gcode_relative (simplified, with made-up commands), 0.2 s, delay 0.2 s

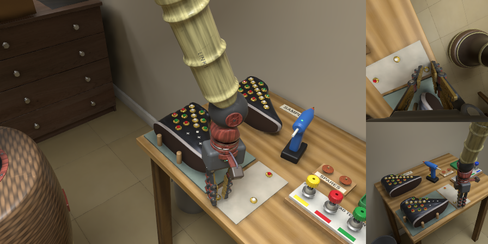R 559 -167 33, 0 0 -100, -98 21 0, 24. Camera 226 -577 694, 38 68 -63, 88 -48 0

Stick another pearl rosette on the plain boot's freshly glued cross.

G91 G1 X-0.2 Y-0.2 Z-2.2 A0.0 B0.1 C-0.3 S15.0
